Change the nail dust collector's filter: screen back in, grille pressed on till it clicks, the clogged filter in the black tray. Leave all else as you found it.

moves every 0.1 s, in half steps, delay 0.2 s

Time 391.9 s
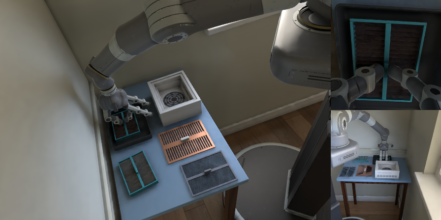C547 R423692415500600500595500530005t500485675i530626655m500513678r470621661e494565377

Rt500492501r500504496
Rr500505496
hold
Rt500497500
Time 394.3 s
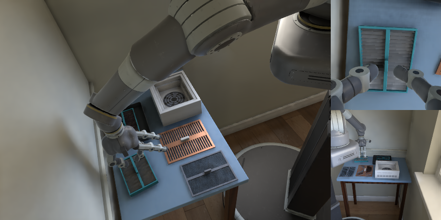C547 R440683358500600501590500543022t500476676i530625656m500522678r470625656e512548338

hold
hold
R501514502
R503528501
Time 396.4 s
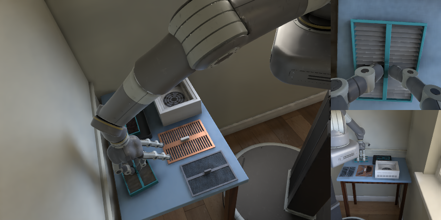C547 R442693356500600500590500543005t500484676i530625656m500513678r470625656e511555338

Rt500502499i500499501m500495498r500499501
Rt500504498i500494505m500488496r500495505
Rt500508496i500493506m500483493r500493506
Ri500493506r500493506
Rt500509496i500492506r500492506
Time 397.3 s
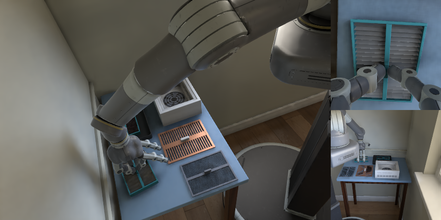C547 R442693356500600500590500543001t500487676i530613667m500512678r470613667e511555338

Ri500506496r500506496
Ri500506496r500506496
Ri500503498r500502498
Ri500503498r500502498
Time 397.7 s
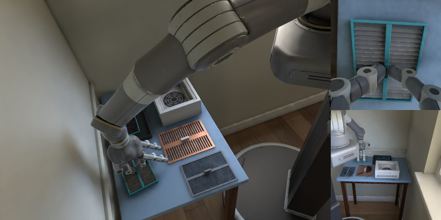C547 R442693356500600500590500543001t500487676i530615665m500512678r470616665e511555338

Ri500502498
Ri500502498r500503498
hold
hold
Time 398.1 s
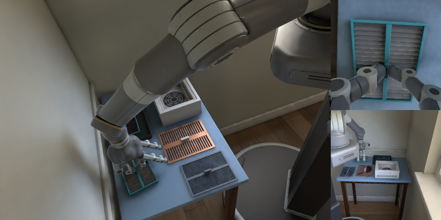C547 R442693356500600500590500543001t500487676i530617663m500512678r470613667e511555338

hold
R501482502
R502462503500502500500e510474491
R506440513
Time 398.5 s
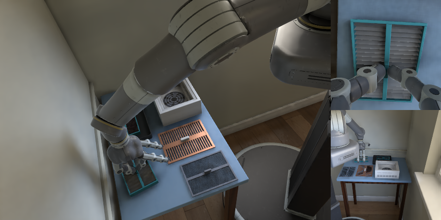C547 R442693356500600500590500543001t500487676i530619662m500512678r470616665e511555338

R512426525501502502500
R519422545501504502500
R526430564500504500500
R532444580500504500500
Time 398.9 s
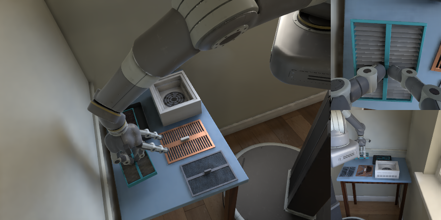C547 R444679360498600500591501541001t500487676i530619662m500512678r470616665e513545336

R536456589500504500500
R540470591500504500500
R542480595500504500500
R542488597502504499500
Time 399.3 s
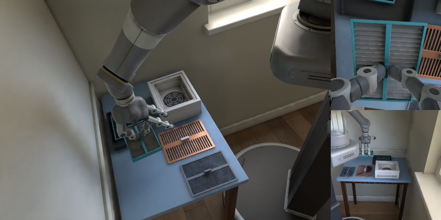C547 R451667378497600500592503538001t500487676i530619662m500512678r470616665e514529343

R539492597503504501500
R540496596501504502500
R541498597500504500500e483484557
R541502597500504500500e483490557
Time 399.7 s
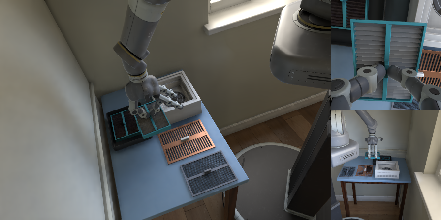C547 R460665400496600501593503536001t500487676i530619662m500512678r470616665e512522354

R542502595501504502500
R540502596501504502500
R540504596502504499500
R538508588502504499500
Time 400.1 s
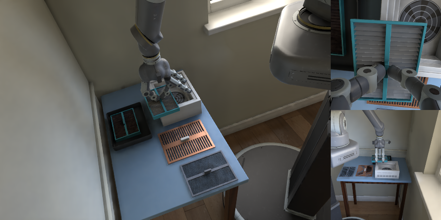C547 R470665421495600501594504533001t500487676i530619662m500512678r470616665e508518369

R533510574501504502500
R524510554
R516512535500502500500
R507508517
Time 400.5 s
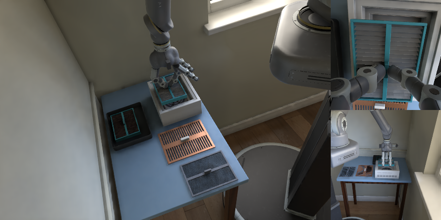C547 R478667439495600502595504531001t500487676i530619662m500512678r470616665e505518384

hold
hold
hold
R503512498501500502500
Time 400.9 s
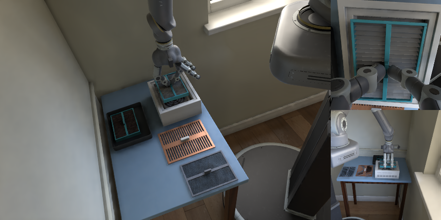C547 R479668442495600501595504530001t500487676i530619662m500512678r470616665e504519388

R504522495
R502526496
R499526496
R502522499
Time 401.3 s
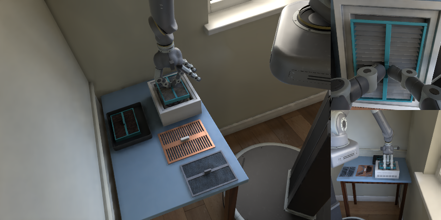C547 R479672442494600502595505530001t500487676i530619662m500512678r470616665e504520389

R500516500
R500510500
R502506499
R502504499
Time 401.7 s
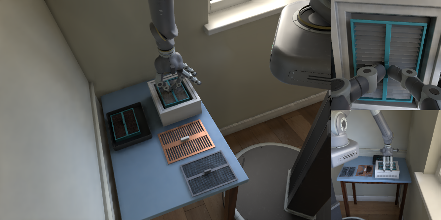C547 R479676442494600502595505530001t500487676i530619662m500512678r470616665e502524390

R504502499
R506500498
R503502498
R502506499499500498500
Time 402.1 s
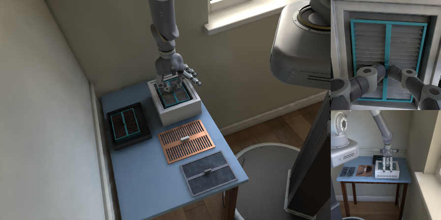C547 R480677441494600502595505530001t500487676i530619662m500512678r470616665e501524391

R500510500498500497500
R498512501497500495500
R497514499498500494500
R497518499498500494500
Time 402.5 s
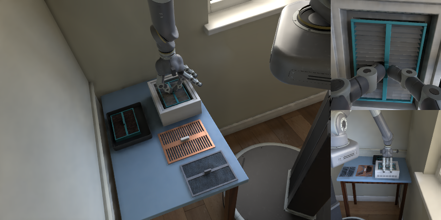C547 R480679441496600501595504530001t500487676i530619662m500512678r470616665e501525391

R497522502
R498522501
R498516501
R500510500
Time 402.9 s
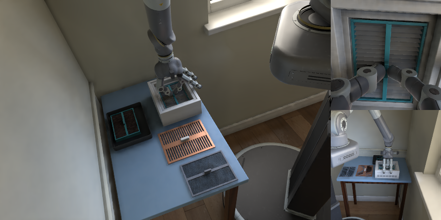C547 R480683441500600500595501530001t500487676i530619662m500512678r470616665e499531390

R500508500
hold
Ri500506495r500502498
R500502500
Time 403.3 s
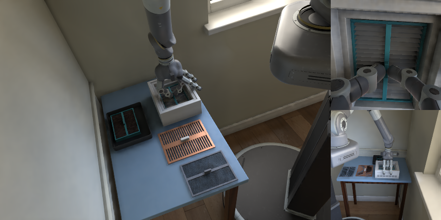C547 R479685441499600500595501530001t500487676i530619662m500512678r470616664e498533391

Rr500502498
Rt500507497i500501499m500489495
Rt500502499i500499501m500496499r500501499
Rt500499500i500498502m500501500
Rt500498500m500502500r500501500
Rt500497500m500503500
